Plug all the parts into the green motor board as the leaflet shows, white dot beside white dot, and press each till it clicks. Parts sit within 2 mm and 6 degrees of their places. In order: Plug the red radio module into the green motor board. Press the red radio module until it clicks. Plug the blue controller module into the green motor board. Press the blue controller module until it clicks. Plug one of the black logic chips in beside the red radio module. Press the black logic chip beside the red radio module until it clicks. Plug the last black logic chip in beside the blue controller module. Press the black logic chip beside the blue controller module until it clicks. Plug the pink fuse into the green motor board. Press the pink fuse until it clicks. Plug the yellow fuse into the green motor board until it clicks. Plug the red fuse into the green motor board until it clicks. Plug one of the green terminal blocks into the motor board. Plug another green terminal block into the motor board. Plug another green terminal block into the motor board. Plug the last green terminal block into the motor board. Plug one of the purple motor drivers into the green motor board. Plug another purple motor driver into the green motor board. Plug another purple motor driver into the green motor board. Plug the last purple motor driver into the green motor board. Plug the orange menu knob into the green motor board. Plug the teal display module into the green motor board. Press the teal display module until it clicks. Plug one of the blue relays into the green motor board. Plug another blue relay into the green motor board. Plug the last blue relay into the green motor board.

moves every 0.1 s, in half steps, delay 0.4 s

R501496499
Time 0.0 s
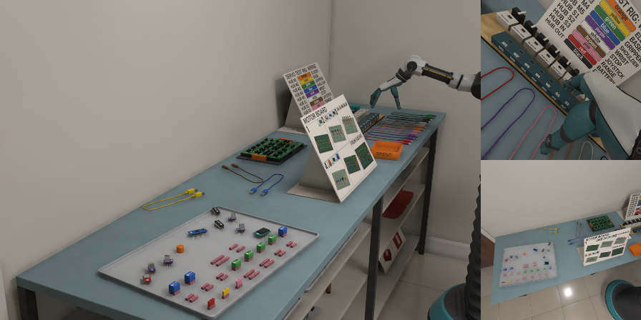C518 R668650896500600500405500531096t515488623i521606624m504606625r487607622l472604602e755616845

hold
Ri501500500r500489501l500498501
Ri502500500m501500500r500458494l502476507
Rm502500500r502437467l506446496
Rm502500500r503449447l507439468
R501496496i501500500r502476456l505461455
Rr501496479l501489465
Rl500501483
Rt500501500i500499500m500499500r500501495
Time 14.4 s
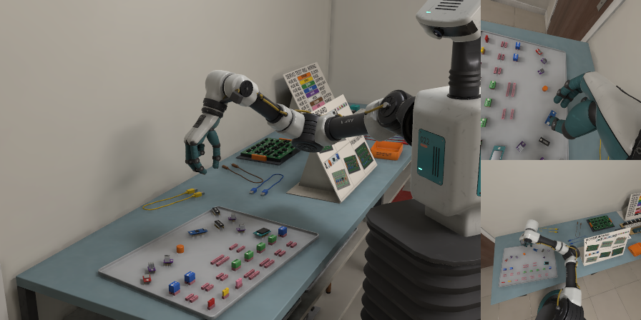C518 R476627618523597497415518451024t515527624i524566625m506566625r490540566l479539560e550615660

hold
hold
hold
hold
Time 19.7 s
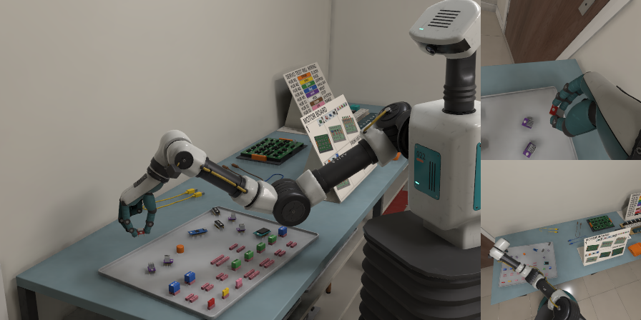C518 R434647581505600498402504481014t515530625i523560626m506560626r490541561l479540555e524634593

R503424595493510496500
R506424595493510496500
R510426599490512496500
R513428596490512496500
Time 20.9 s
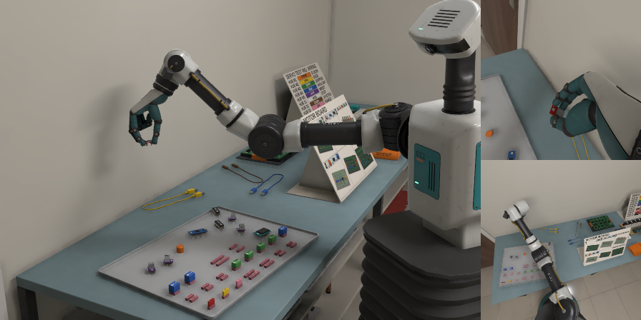C518 R436607635511597479401511501014t515530625i523560626m506560626r490541561l479540555e517600623

hold
hold
hold
hold
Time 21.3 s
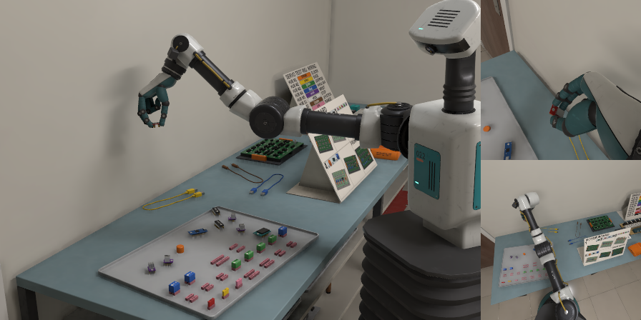C518 R439601647510595471401512506014t515530625i523560626m506560626r490541561l479540555e519593628

hold
R507496498
hold
R507496498
hold
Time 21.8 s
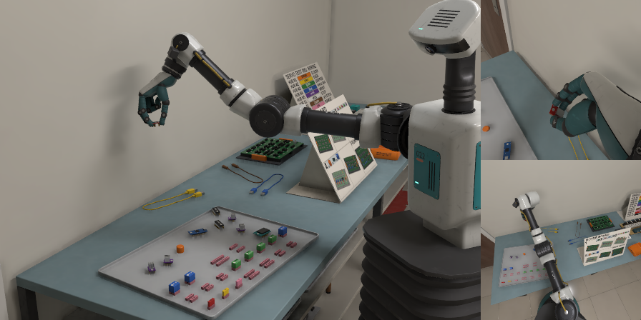C518 R439601647510595471401512506014t515530625i523560626m506560626r490541561l479540555e519593628

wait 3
B498498500
B496496500
B493494499
B491492499
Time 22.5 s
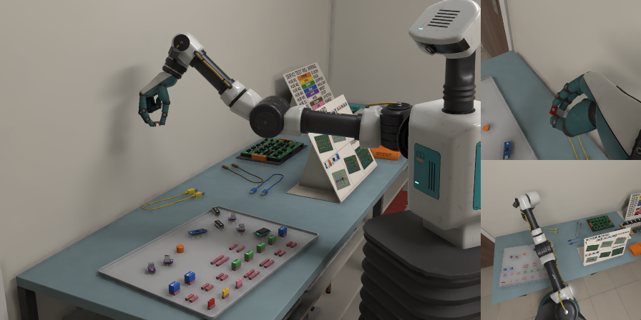C518 R439601647510595472401512506014t515530625i523560626m506560626r490541561l479540555e519593628

B489489499
B487487499
B485485498
B483484498
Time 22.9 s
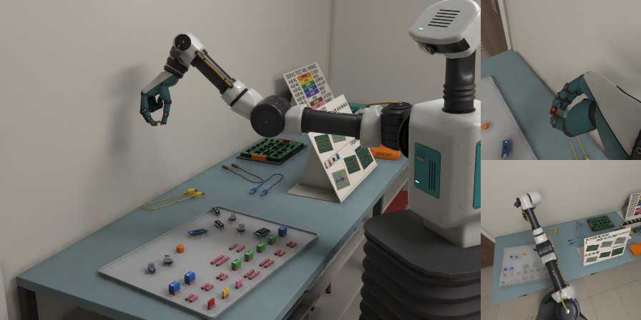C518 R441601651510595472401512506014t515530625i523560626m506560626r490541561l479540555e521593631

B481482498
B480480498
B478478498
B475476498
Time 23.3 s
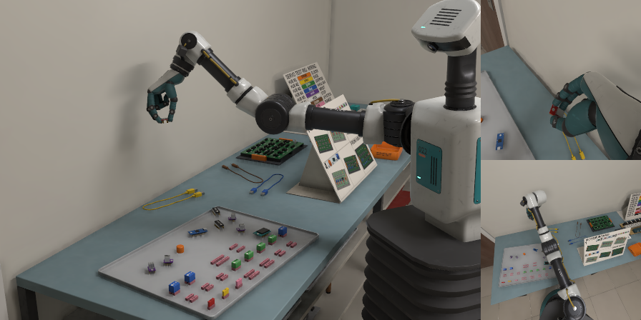C518 R446601660510595471401512507014t515530625i523560626m506560626r490541561l479540555e524593639

B474474498
B472472498
B471472497
Rt502506499i500497499 B470471497
